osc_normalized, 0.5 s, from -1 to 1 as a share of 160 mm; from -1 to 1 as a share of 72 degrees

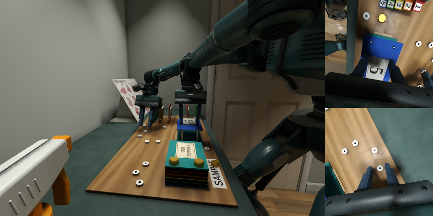R 546 -222 691, 20 31 -93, 84 -54 0, 31. L 383 -130 719, 0 -1 -100, 95 -31 0, 50. Base. Camera 578 390 887, -17 -96 -21, -98 17 0

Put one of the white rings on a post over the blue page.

[0.001, -0.004, -0.121, 0.007, 0.001, -0.004, 0.75, 0.000, 0.003, -0.264, -0.003, 0.001, 0.000, 0.19, 0.000, 0.000, 0.000]
